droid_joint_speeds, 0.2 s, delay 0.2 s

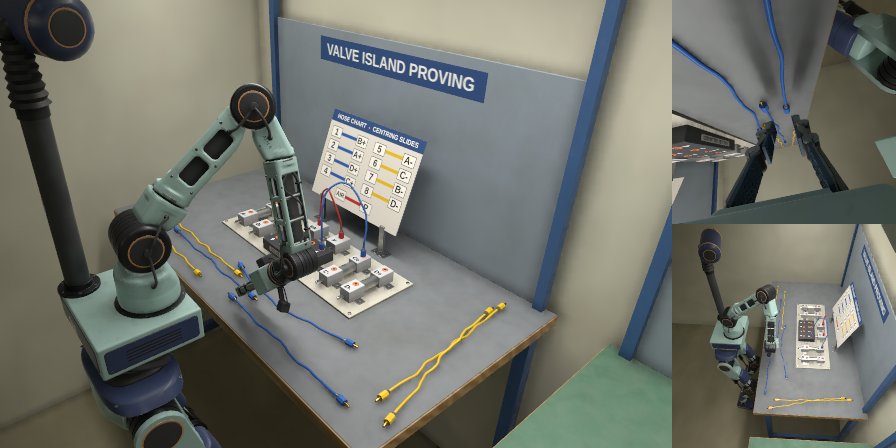R joints 7 42 -26 134 61 68 -3, 296 44 75, -6 76 -64, -100 -8 -1, 30. Torso joints 421. Base. Camera -257 -981 899, 56 67 -48, 77 -63 2

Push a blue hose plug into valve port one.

[-0.02, 0.09, 0.19, 0.26, 0.49, -0.23, -0.26, 0.81, 0.000, 0.000, 0.000, 0.00]
